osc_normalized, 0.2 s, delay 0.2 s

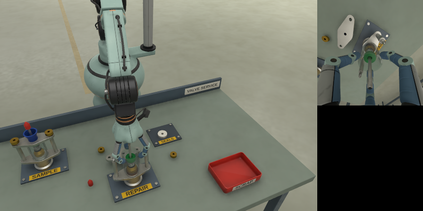R 601 -119 956, 1 0 -100, 100 -2 1, 53, tips 0 -35 146, 30 17 146, -30 17 146. Base. Camera 1126 -243 1566, -73 31 -61, 40 92 0

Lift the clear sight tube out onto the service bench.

[0.000, 0.000, 0.281, 0.000, 0.000, 0.000, 0.46, 0.000, 0.000, 0.000, 0.000, 0.000, 0.000, 0.000, 0.000, 0.000, 0.000, 0.000, 0.000]
